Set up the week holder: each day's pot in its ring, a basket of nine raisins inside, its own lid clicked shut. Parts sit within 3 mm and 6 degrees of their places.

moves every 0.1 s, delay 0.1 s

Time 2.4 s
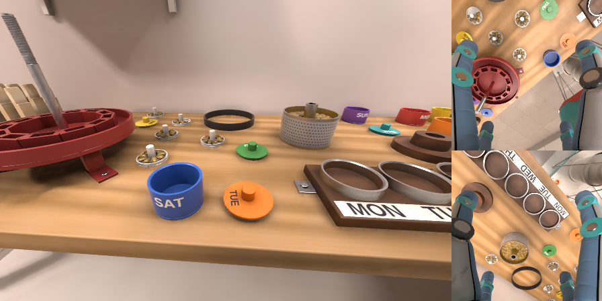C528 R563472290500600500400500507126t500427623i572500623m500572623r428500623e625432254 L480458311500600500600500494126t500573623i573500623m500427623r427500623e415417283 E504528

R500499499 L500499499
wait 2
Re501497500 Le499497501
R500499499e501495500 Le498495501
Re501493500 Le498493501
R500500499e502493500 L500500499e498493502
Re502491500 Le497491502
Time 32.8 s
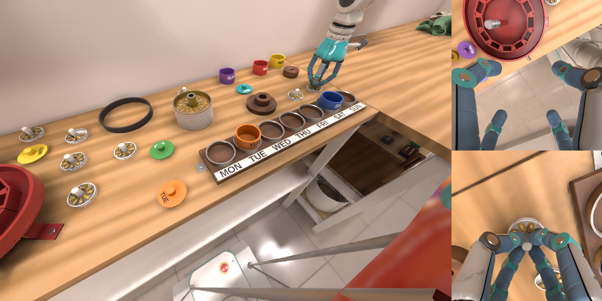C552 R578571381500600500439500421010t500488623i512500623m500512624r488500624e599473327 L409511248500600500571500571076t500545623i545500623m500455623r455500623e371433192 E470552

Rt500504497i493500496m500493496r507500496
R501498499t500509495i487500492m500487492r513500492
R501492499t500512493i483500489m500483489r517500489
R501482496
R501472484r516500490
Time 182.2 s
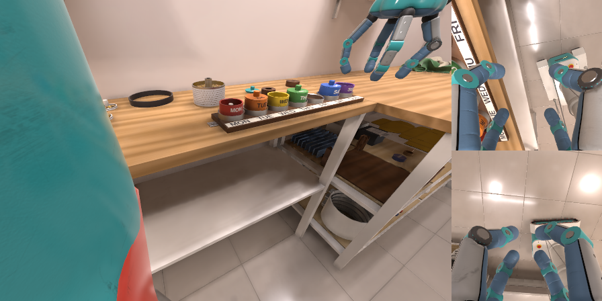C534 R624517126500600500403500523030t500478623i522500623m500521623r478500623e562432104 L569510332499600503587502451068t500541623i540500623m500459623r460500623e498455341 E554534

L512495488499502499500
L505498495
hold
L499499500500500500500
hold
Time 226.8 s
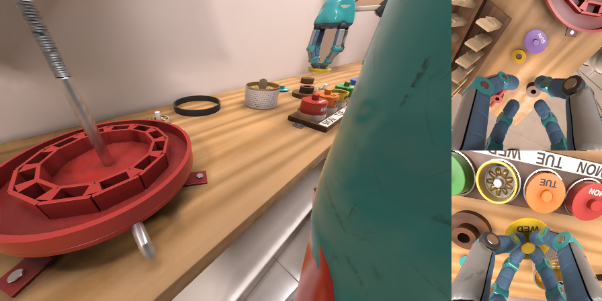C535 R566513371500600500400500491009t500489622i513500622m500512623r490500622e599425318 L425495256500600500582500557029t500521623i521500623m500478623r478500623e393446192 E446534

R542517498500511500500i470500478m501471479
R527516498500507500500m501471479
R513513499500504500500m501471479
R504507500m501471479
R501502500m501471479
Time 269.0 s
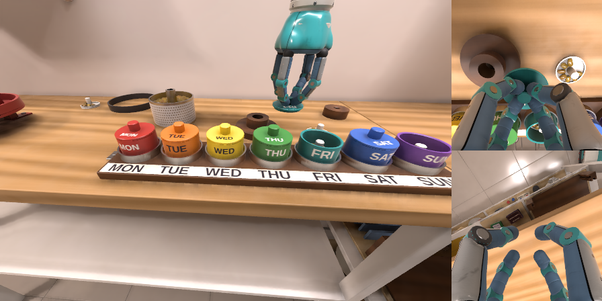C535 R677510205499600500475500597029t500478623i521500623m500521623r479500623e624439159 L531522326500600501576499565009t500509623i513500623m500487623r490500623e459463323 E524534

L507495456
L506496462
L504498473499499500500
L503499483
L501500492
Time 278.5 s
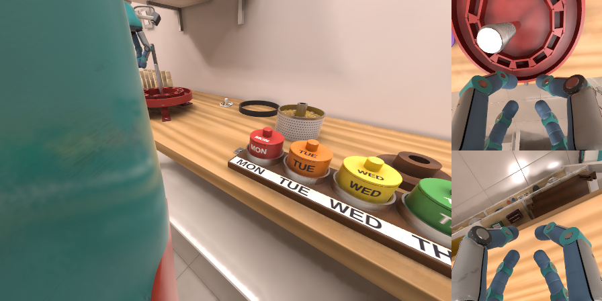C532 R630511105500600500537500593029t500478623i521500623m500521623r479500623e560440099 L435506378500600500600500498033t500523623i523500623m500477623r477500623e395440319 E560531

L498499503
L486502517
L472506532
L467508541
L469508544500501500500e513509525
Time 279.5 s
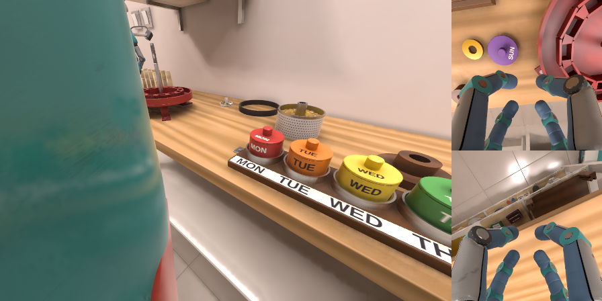C532 R630511105499600501537500593029t500478623i521500623m500521623r479500623e560440099 L416515409501600499600499497033t500523623i523500623m500477623r477500623e408446339 E560531

L494536521
L496529510
L498519503
L499509500500500500500
hold
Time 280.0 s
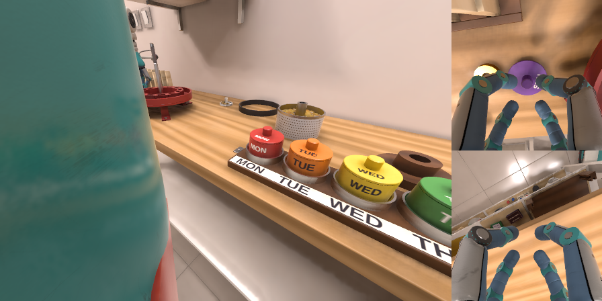C532 R630511105499600500537500593029t500478623i521500623m500521623r479500623e560440099 L413531418500600500600500497033t500523623i523500623m500477623r477500623e422453351 E560531

hold
hold
L499506499500501500500t500496500i497500500m500503500r504500500
L499513498t500495500i496500500m500504500r505500500
L500514499t500495500i496500500m500504500r505500500
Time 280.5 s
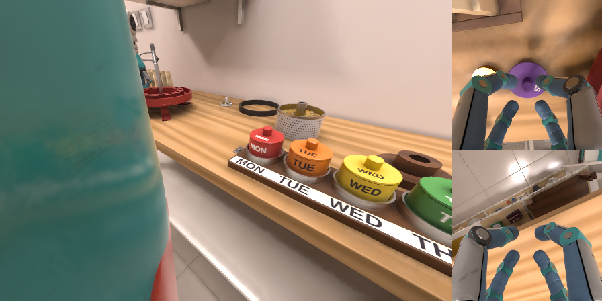C532 R630511105499600500537500593029t500478623i521500623m500521623r479500623e560440099 L413533419500600500600500496032t500522623i523500623m500477623r477500623e423454352 E560531

L500511500t500495500i496500500m500504500r506500500
L499507500t500495500i496500500m500504500r506500500
L499503499t500495500i496500500m500504500r506500500
Lt500495500i495500500m500505500r505500500
Lt500498500i495500500m500505500r506500500
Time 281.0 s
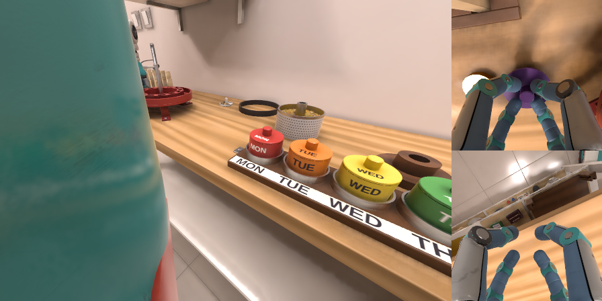C532 R630511105499600501537500593029t500478623i521500623m500521623r479500623e560440099 L413538418500600500600500496018t500515623i517500623m500483623r485500623e425456353 E560531

Lt500501500i495500500m500505500r506500500
L500501500i499500500m500505500r501500500
L500498501t500491496i488500494m500511494r512500493
L500493501t500482490i477500485m500522485r523500484
L500487500t500477486i469500477m500529477r531500476
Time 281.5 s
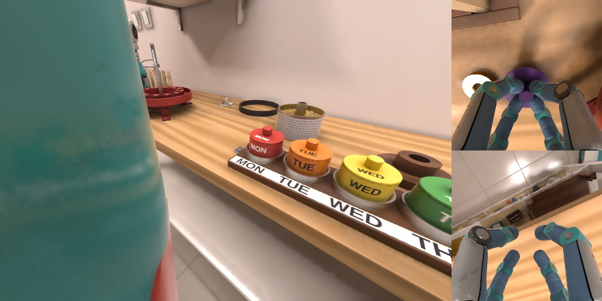C532 R630511105499600500537500593029t500478623i521500623m500521623r479500623e560440099 L413537418500600500600500496011t500512623i514500623m500488623r489500623e425455353 E560531

L500483499
L500485499t500479486m500528479r529500477
L500489500
hold
hold
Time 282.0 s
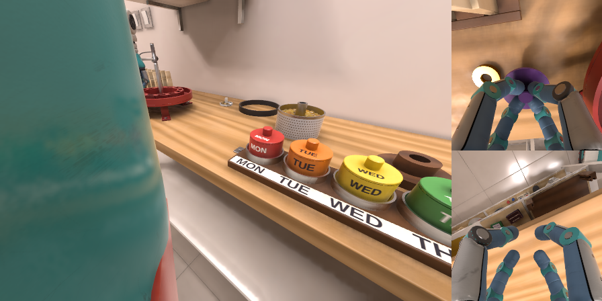C532 R630511105499600500537500593029t500478623i521500623m500521623r479500623e560440099 L413531418500600500600500496009t500511623i513500623m500488622r490500623e422453351 E560531

L499499500
hold
L500498499
L503491497501502500500
L507483494501503499500
L513470490500505499500
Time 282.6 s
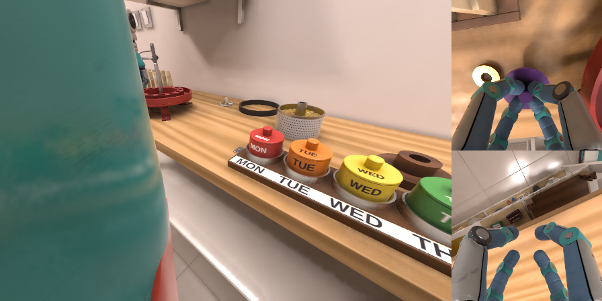C532 R630511105499600500537500593029t500478623i521500623m500521623r479500623e560440099 L413530418500600500600500495009t500511623i513500623m500488622r490500623e421452350 E560531

L516460486500507500500
L516453482500509500500
L514451479500510500500
L512451475500510500500
L509454472500510500500i471499478r529499478
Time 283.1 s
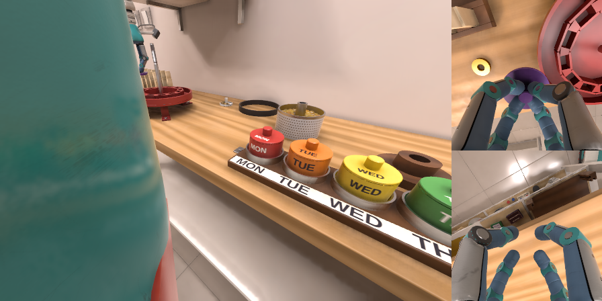C532 R630511105499600500537500593029t500478623i521500623m500521623r479500623e560440099 L422507409500600501598500479009t500511623i513500623m500488622r490500623e406444337 E560531

L507459466499511500500
L507466460499511500500
L513479455499511500500
L520491454499512500500i471499479m500527480r529499478
L529502457500512500500t500479485i471499479r529499478
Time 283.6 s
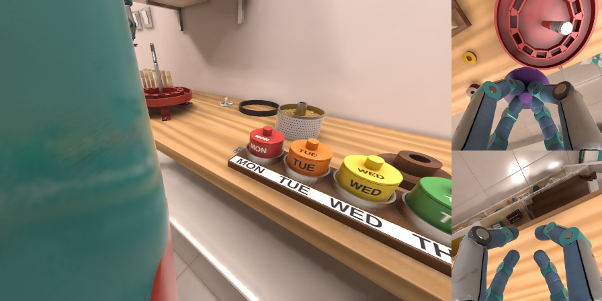C532 R630511105499600500537500593029t500478623i521500623m500521623r479500623e560440099 L428490388500600501592500460009t500511623i513500622m500488622r490500623e396441322 E560531

L535509461500512499500i471499479r529499478
L540512465499512499500i471499479r529499478
L542513468499512500500i471499479r529499478
L544514471499512500500i471498479r529498478
L544515472499511499500i471498479r529498478
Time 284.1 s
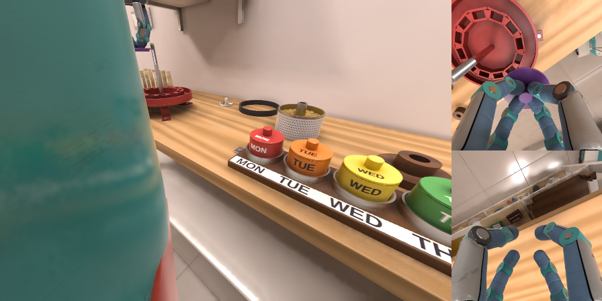C532 R630511105499600500537500593029t500478623i521500623m500521623r479500623e560440099 L445495370500600501582501442009t500511622i513500623m500488622r490500623e395440319 E560531

L545515473500511499500i471498479r529498478e513504522
L546514474500511500500i471498479r529498478e516505527
L546513475500511500500i471498479r529498478e522504531
L546513476499511499500i471498478r529498478e527504533
L547512476499511499500i471498478r529498478e533506535
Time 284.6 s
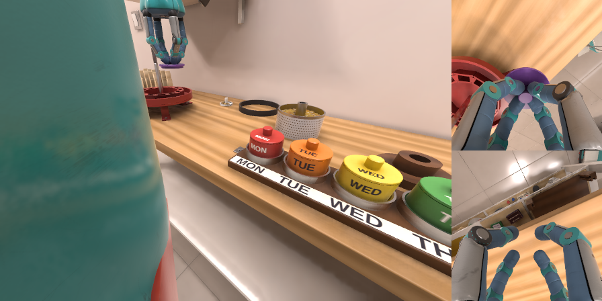C532 R630511105499600500537500593029t500478623i521500623m500521623r479500623e560440099 L470503356500600501568501427009t500511622i513500623m500488622r490500623e403441331 E560531

L547512476500510500500i471498478r529498478
L548511477500509500500i471498478r529498478
L548510478500508499500i471498478r529498478
L548509477500506499500i471498478r529498478
L549507477500504500500i471498478r529498478
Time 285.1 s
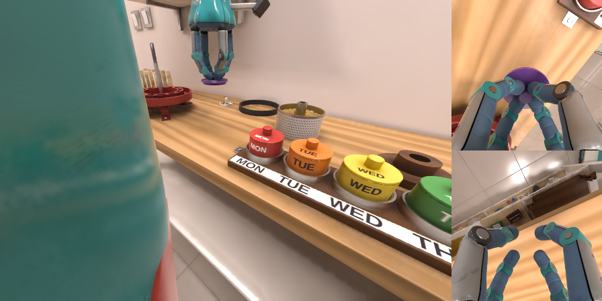C532 R630511105499600500537500593029t500478623i521500623m500521623r479500623e560440099 L495510344500600500554500416009t500511622i513500622m500488622r490500623e424446350 E560531

L550504478i471498478r529498478e561510520
L550503479i471497478r529497478e559509514
L549500479500500499500i471497478r529497478
L549498478i471497478r528497478
L550495479i471497478r528497478
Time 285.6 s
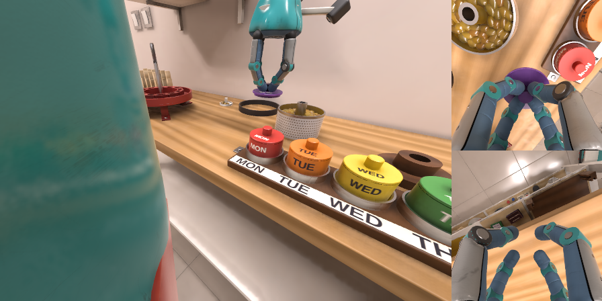C532 R630511105499600500537500593029t500478623i521500623m500521623r479500623e560440099 L522513332500600500551500414009t500511622i513500622m500488622r490500623e456452360 E560531

L550494479i471497478r528497478
L550494480i471497478r528497478
L550496481i471497478r528497478
L550500481i471497478r528497478
L549505482i471497478r528497478e547504478
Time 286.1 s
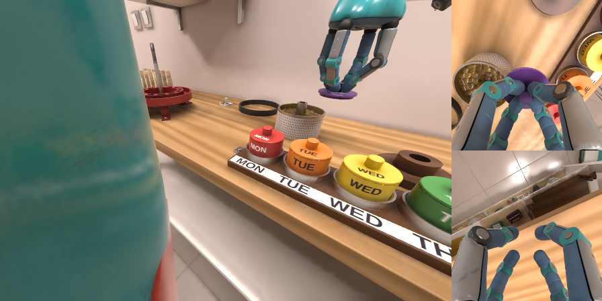C532 R630511105500600500537500593029t500478623i521500623m500521623r479500623e560440099 L550511321500600500551500414009t500511622i513500622m500488622r490500623e486455355 E560531

L542514485i471497478r528497478
L533521488i471497478r528497478
L521521492i471497478r528497478
L511515496i471497478r528497478
L504506499i471497478r528497478
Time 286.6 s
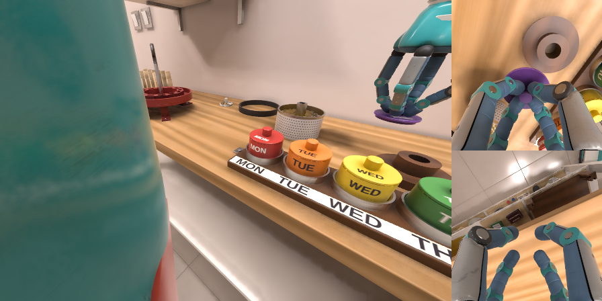C532 R630511105499600500537500593029t500478623i521500623m500521623r479500623e560440099 L570519314500600500551500414009t500511622i513500622m500488622r490500623e505461345 E560531

Li471497478r528497478
Li471497478r528497478
L499499499i471497478r528497478
Li471496478r528496478
Li471496478r528496478 B501500494
Li471496478r528496478 B502500483
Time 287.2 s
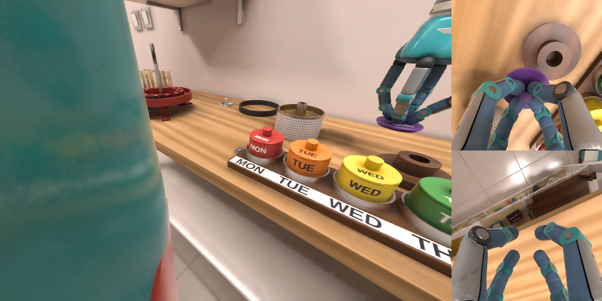C532 R630511105499600500537500593029t500478623i521500623m500521623r479500623e560440099 L571521314500600500551500414009t500511622i513500622m500488622r490500623e506462345 E560531

Li471496478r528496478 B504500469
R498499498 L499498498i471496478r528496478 B505499456
R499499498 L501498499i471496478r528496478 B506498447
Li471496478r528496478 B508496438
R499499499 Li471496478r528496478 B509495432
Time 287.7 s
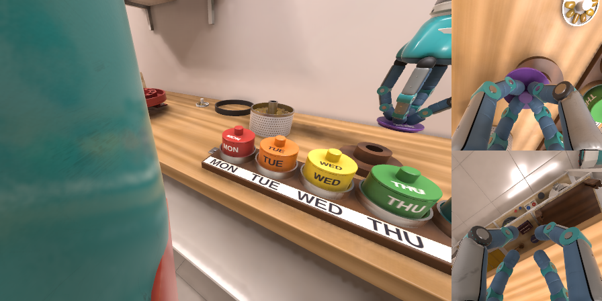C532 R630511105499600500537500593029t500478623i521500623m500521623r479500623e562440100 L572521314500600500551500414009t500511622i513500622m500488622r490500623e503462345 E560531

L500499499i471496478r528496478 B510493429
L500499499i471496478r528496478 B510490430
L500499499500501500500i471496478r528496478 B511488432
Li471496478r528496478 B510486438
Li471496478r528496478 B510483442
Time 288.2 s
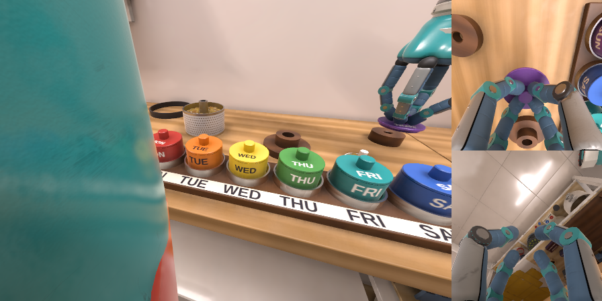C532 R629511105499600501537500593029t500478623i521500623m500521623r479500623e563440100 L572521313500600500550500413009t500511622i513500622m500488622r490500623e503462345 E560531

Li471496478r528496478 B510481448
Li471496478r528496478 B510479455
R501499500 Li471496478r528496478 B508477466
R501499501 Li471496478r528496478 B506476477
L499499501500499500500i471496478r528496478 B504474488
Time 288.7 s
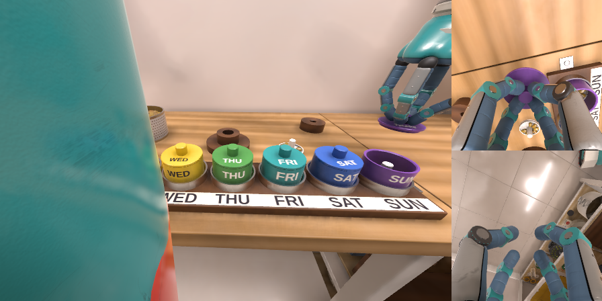C532 R629511105499600501537500593029t500478623i521500623m500521623r479500623e561440099 L572521313500600500550500413009t500511622i513500622m500488622r490500623e505462344 E560531

Li471496478m500528479r528496478 B502473495
R500498500 L498498500i471496478r528496478
Li471496478r528496478
Li471496478r528496478
Li471496479m500528480r528496479
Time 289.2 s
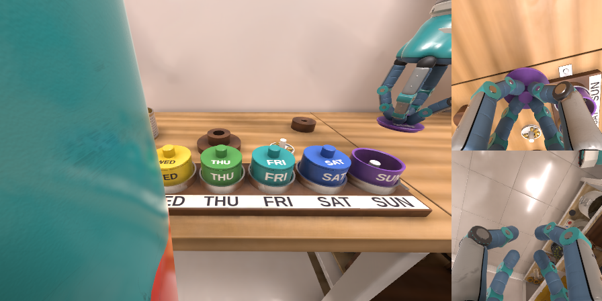C532 R630511105499600500537500593029t500478623i521500623m500521623r479500623e560440098 L571521314500600500551500414009t500511622i513500622m500488622r490500623e506462344 E560531

Li471496479r528496479
Li471496478r528496478
Li471496478r528496478
Li471495478r528495478
Li471495478r528495478
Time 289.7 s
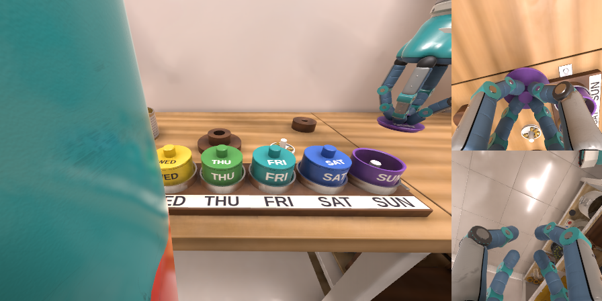C532 R630511105499600500537500593029t500478623i521500623m500521623r479500623e560440099 L571521314500600500551500414009t500511622i513500622m500488622r490500623e506462345 E560531

Li471495478r528495478
L498499499500499500500i471495478r528495478 B500500500
L494499495500497500500i471495478r528495478
L488499490500494500500i471495478r528495478
R497498498 L480498484500489500500i471495478r528495478
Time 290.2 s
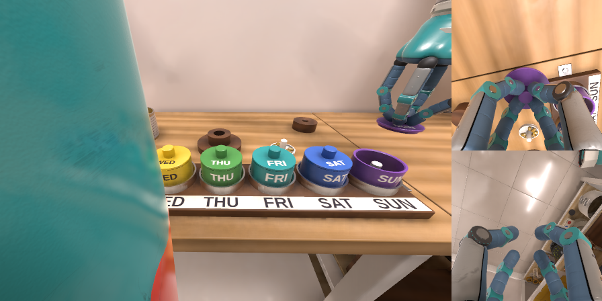C532 R630511105499600500537500593029t500478623i521500623m500521623r479500623e560440098 L570521312500600500553500415009t500511622i513500622m500488622r490500623e506462345 E560531

R496498497 L476497480500485500500i471495478r528495478
R498499498 L475498481500483500500i471495478r528495478
L476499481500484500500i471495479r528495479
L476499480499484500500i471495479r528495479
R499498500 L477500480499485500500i471495479r528495479
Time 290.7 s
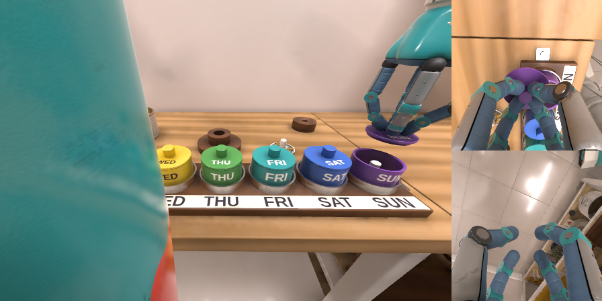C532 R629511105499600500537500593029t500478623i521500623m500521623r479500623e560440099 L558521302500600500574500433009t500511622i513500622m500488622r490500623e502460347 E560531

R501498501 L483501485500489501500i471495478r528495478
R502499502 L490501492500494501500i471495478r528495478
L496500496500497500500i471495479r528495479
L498499499500499500500i471495479r528495479
Li471495479r528495479
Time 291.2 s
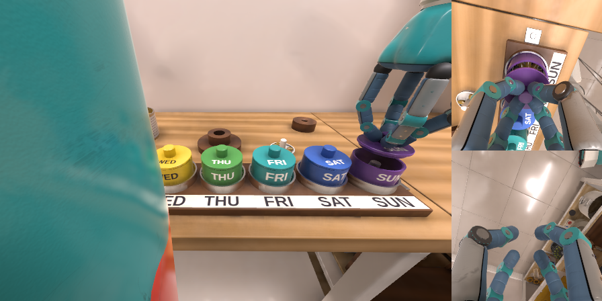C532 R630511105499600500537500593029t500478623i521500623m500521623r479500623e560440099 L552522297500600500583500444009t500511622i513500622m500488622r490500623e502460348 E560531

Li471495479r528495479
L501500500i471495479r528495479
L502506499i471495479r528495479
L502510498i471495479r528495479
L501509499i471495479r528495479
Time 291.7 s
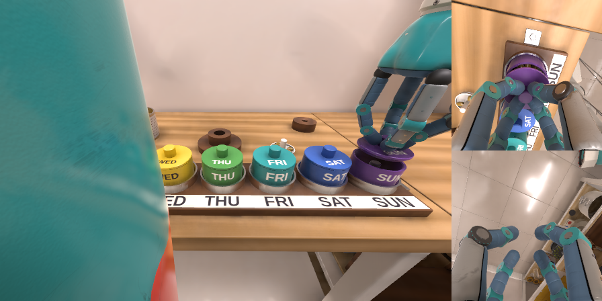C532 R630511105499600500537500593029t500478623i521500623m500521623r479500623e560440099 L552524297500600500583500444009t500511622i513500622m500488622r490500623e502461348 E560531

L500508500i471495479r528495479
L499508500i471495479r528495479
L499509500i471495478r528495479
L499512500i471495479m500526482r528494479
L499515500t500480486m500528479r529500478
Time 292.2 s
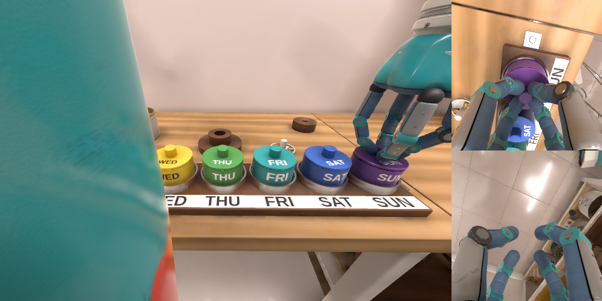C532 R630511105500600501537500593029t500478623i521500623m500521623r479500623e560440099 L553527297501600500583500444009t500511622i513500622m500488622r490500622e503463348 E560531

hold
L500513500
L500507500
L500501500
L500496500
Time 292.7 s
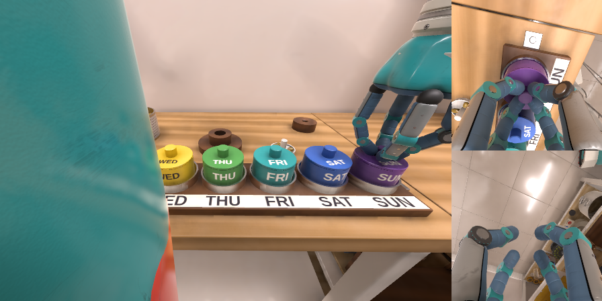C532 R630511105499600500537500593029t500478623i521500623m500521623r479500623e560440099 L553527297500600500583500444009t500511622i513500622m500488622r490500622e503463348 E560531

L499492499
hold
hold
L500498500
hold
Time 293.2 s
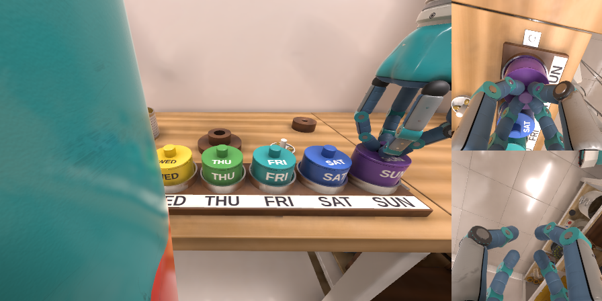C532 R630511105499600500537500593029t500478623i521500623m500521623r479500623e560440099 L552525297500600500583500444009t500511622i513500622m500488622r490500622e503463348 E560531

L500499500
L499503500
L499505500
L499503500
hold
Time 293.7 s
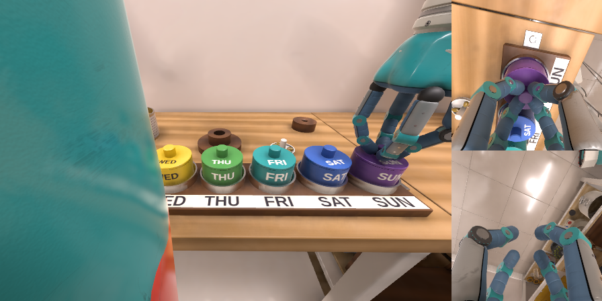C532 R630511105499600500537500593029t500478623i521500623m500521623r479500623e560440099 L552527297500600500583500444009t500511622i513500622m500488622r490500622e503463348 E560531

hold
L499499500500500499500t500486492i480500488m500519488r520500487
Lt500497499i495500498m500505498r505500498
Lt500501500i501500500m500499500r499500500
L500499500t500502500i502500500m500498500r498500500
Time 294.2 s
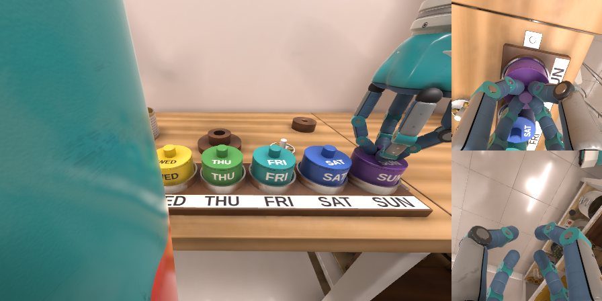C532 R630511105499600500537500593029t500478623i521500623m500521623r479500623e560440099 L552527297501600500583499444011t500512623i514500623m500487623r489500623e502463348 E560531

L500499500t500503499i503500499m500497499r497500499
L500497500t500505500i505500500m500495500r493500500
L499492499t500509500i509500500m500491500r489500500
L498487499i507500501m500493501r491500501
L489484500
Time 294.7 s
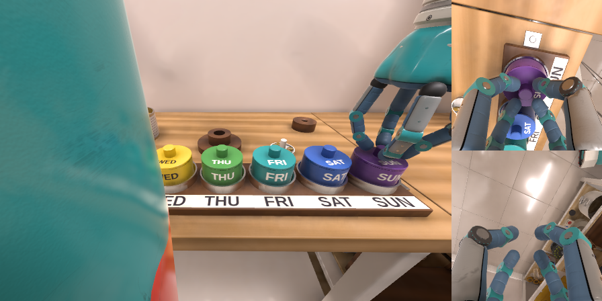C532 R630511105499600500537500593029t500478623i521500623m500521623r479500623e560440099 L552525297501600500583500444026t500520623i520500623m500480622r481500623e502463348 E560531

L478484501501499500500e486485507
L466488503m500499500
L461494503500499500500m500499500
L468499501
L480502498
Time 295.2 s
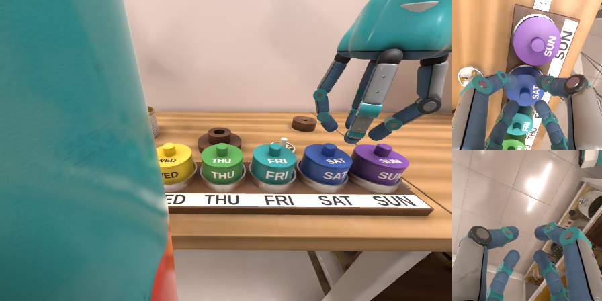C532 R630510105499600500537500593029t500478623i521500623m500521623r479500623e560440099 L538519298501600501584500445032t500523623i523500623m500477623r477500623e494457352 E560531

L492501497
L497500499
hold
hold
L501505500t500497501i496500500m500504500r504500500
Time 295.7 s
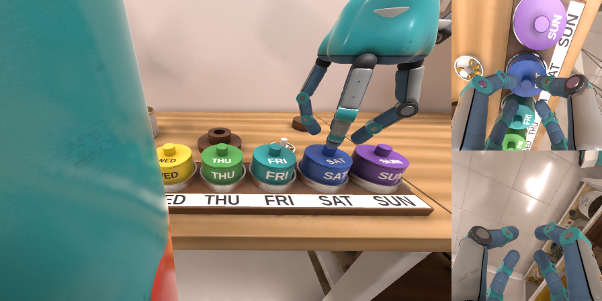C532 R630510105499600500537500593029t500478623i521500623m500521623r479500623e560440099 L534520297501600500584500445032t500523623i523500623m500477623r477500623e491457354 E560531

L501511500500500501500t500496501i495500500m500505500r505500500
L500513500t500496500i495500500r505500500
L499512500t500494500i495500500m500505500r506500500
L499508499t500494500i495500500m500505500r506500500
L500503499t500495500i494500500m500505500r506500500
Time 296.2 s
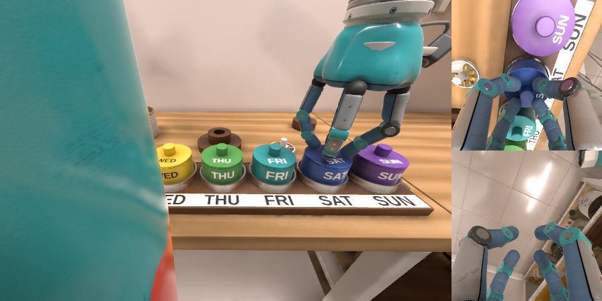C532 R630510105499600500537500593029t500478623i521500623m500521623r479500623e560440099 L535526297500600500584501445021t500517623i518500623m500483623r483500624e492460354 E560531

Lt500495500i494500500m500505500r506500500
L500501500t500495500i494500500m500505500r506500500
Lm500501500r504500500
Lt500492495i487500493m500513493r513500493
L500501501t500484489i476500483m500524484r524500483
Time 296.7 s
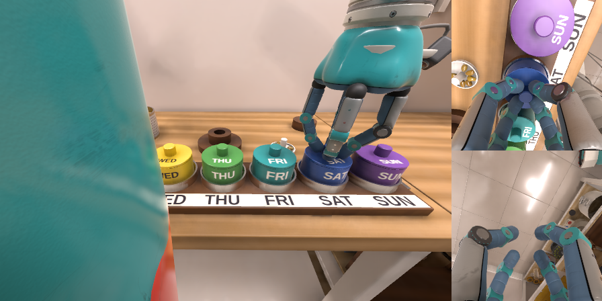C532 R630510105499600500537500593029t500478623i521500623m500521623r479500623e560440099 L535526297500600500584500445013t500512624i514500625m500486624r487500625e492461354 E560531

L499500500499501500500t500479484i469500475m500531476r531500475
L499498500500505500500t500480486i470500477m500530477r530500477
L500497500500509500500i471500478
L500499500500507500500
L500501500500503500500
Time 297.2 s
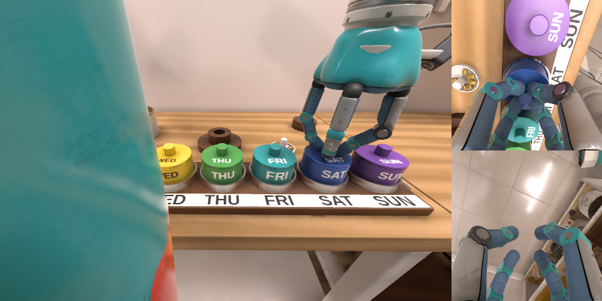C532 R630510105499600500537500593029t500478623i521500623m500521623r479500623e560440099 L535526297500600500579500438010t500510622i512500623m500487623r489500623e492461354 E560531

hold
hold
L500499500500500499500t500485491i477500485m500523485r523500485
Lt500495497i491500496m500509496r509500496
Lt500501500i501500500m500499500r499500500
